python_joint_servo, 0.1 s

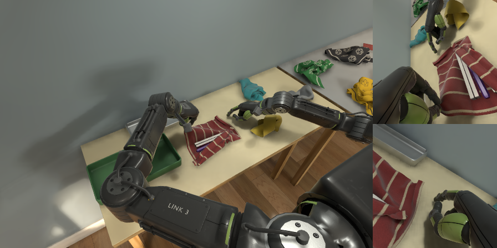R joints 31 35 -42 106 27 -65 47, 519 -133 793, 6 21 -98, 99 7 8, 0, tips 33 78 95, 29 110 121, 5 40 64, -10 38 59, -22 37 55. L joints 76 39 -81 83 99 -54 -46, 558 110 875, 16 0 -99, -17 98 -2, 0, tips 12 -42 122, 17 -53 124, 7 -45 63, -10 -43 56, -22 -41 51. Torso joints 381. Base. Camera 53 390 1515, 59 -32 -74, -50 -87 -2
right.servo_j([0.539, 0.612, -0.740, 1.851, 0.475, -1.142, 0.813])
right.gripper.move(0.000)
right.move_thumb(0.033, 0.078, 0.095)
right.move_index(0.029, 0.110, 0.121)
right.move_middle(0.005, 0.040, 0.064)
right.move_ring(-0.010, 0.038, 0.059)
right.move_little(-0.022, 0.037, 0.055)
left.servo_j([1.331, 0.673, -1.420, 1.440, 1.724, -0.934, -0.810])
left.gripper.move(0.000)
left.move_thumb(0.012, -0.042, 0.122)
left.move_index(0.017, -0.053, 0.124)
left.move_middle(0.007, -0.045, 0.063)
left.move_ring(-0.010, -0.043, 0.056)
left.move_little(-0.022, -0.041, 0.051)
torso.move(0.381)
base.move(0.000, 0.000, 0.000)

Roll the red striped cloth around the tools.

right.move_ring(-0.010, 0.037, 0.059)
left.servo_j([1.325, 0.654, -1.415, 1.399, 1.737, -0.946, -0.837])
left.move_thumb(0.018, -0.063, 0.112)
left.move_index(0.021, -0.032, 0.113)
left.move_middle(0.006, -0.044, 0.063)
left.move_ring(-0.010, -0.044, 0.055)
left.move_little(-0.021, -0.041, 0.051)
